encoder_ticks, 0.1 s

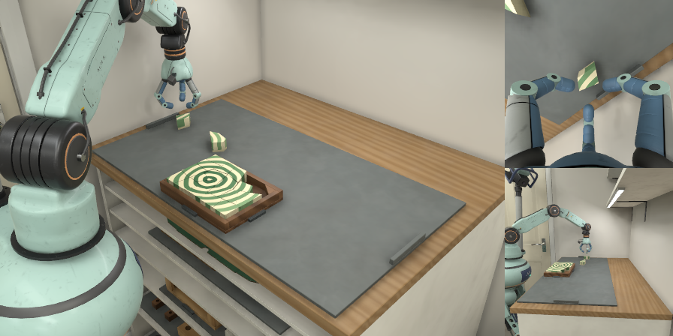R joints -35 51 65 -3 60 -69, 522 367 956, 0 0 -100, -27 96 0, 45, tips 0 -31 133, 27 15 133, -27 15 132. Torso joints 313. Base. Camera -273 -810 1592, 57 63 -52, 73 -68 -3
1651,2624,2792,2011,2728,1262,45,0,-31,133,27,15,133,-27,15,132,313,0,0,2048

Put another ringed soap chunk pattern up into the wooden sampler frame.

1651,2627,2794,2011,2723,1263,45,0,-30,133,27,15,133,-27,15,132,313,0,0,2048
